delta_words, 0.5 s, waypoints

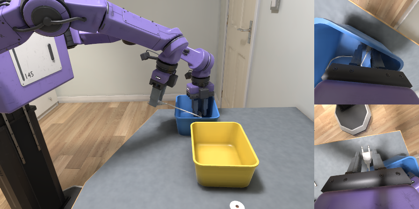R -23 294 670, -31 94 14, 40 0 92, 34. L 147 389 741, 0 100 0, 98 0 20, 28. Camera 412, -3 42 91, 100 6 0

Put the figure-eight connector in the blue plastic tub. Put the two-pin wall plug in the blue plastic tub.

R right 0 close 10 L up 102 away 5
